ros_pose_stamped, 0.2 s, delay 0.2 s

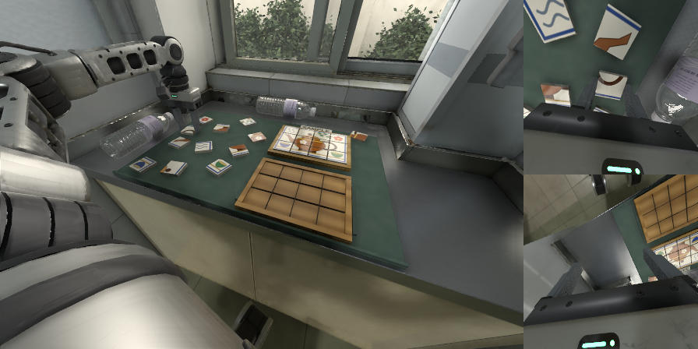R 399 -99 261, 0 0 -100, 0 100 0, 110. L 418 551 27, 0 0 -100, -32 95 0, 46. Base. Head 34 42. Camera 109 47 300, 61 42 -67, 56 -83 0
right_pose: {position: {x: 0.3990, y: -0.0990, z: 0.2608}, orientation: {x: 0.000, y: -1.000, z: 0.000, w: 0.001}}
right_gripper: {position: 0.1100}
left_pose: {position: {x: 0.4178, y: 0.5507, z: 0.0274}, orientation: {x: 0.161, y: -0.987, z: 0.000, w: 0.003}}
left_gripper: {position: 0.0462}
base: {forward: 0.0000, left: 0.0000, turn_left: 0.000}
head: {pan: 0.600, tilt: 0.734}

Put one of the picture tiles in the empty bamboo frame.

right_pose: {position: {x: 0.3989, y: -0.0991, z: 0.2609}, orientation: {x: 0.000, y: -1.000, z: 0.000, w: 0.001}}
left_pose: {position: {x: 0.4161, y: 0.5191, z: 0.0572}, orientation: {x: 0.110, y: -0.994, z: 0.000, w: 0.002}}
left_gripper: {position: 0.0383}
base: {forward: -0.0001, left: 0.0000, turn_left: 0.000}
head: {pan: 0.598, tilt: 0.733}
